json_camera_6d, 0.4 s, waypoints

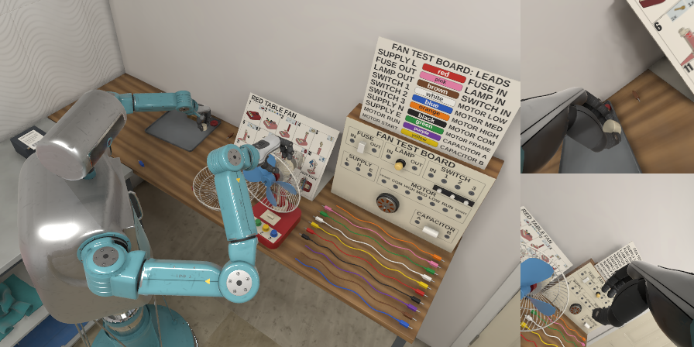R 57 -31 1174, 47 46 75, 56 -82 16, 34, tips 15 23 125, 21 71 125, 4 71 126. L -247 -210 1860, -2 69 72, -43 64 -63, 22, tips 16 -27 124, 21 -64 125, 4 -65 125. Base. Camera 1281, 2 -70 -71
{"right": {"position": [0.057, -0.031, 1.174], "rotation": [-0.688, -0.345, 0.639, 0.556, -0.816, 0.158], "gripper": 0.034, "thumb": [0.015, 0.023, 0.125], "index": [0.021, 0.071, 0.125], "middle": [0.004, 0.071, 0.126]}, "left": {"position": [-0.247, -0.210, 1.860], "rotation": [0.901, 0.325, -0.288, -0.434, 0.642, -0.632], "gripper": 0.022, "thumb": [0.016, -0.027, 0.124], "index": [0.021, -0.064, 0.125], "middle": [0.004, -0.065, 0.125]}, "base": [0.000, 0.000, 0.000]}

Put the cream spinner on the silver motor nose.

{"right": {"position": [0.057, -0.031, 1.174], "rotation": [-0.687, -0.345, 0.639, 0.556, -0.816, 0.158], "gripper": 0.034, "thumb": [0.015, 0.023, 0.125], "index": [0.021, 0.071, 0.125], "middle": [0.004, 0.071, 0.126]}, "left": {"position": [-0.225, -0.126, 1.740], "rotation": [0.870, 0.360, -0.337, -0.482, 0.765, -0.428], "gripper": 0.008, "thumb": [0.017, -0.042, 0.120], "index": [0.020, -0.055, 0.122], "middle": [0.005, -0.059, 0.123]}, "base": [0.000, 0.000, 0.000]}
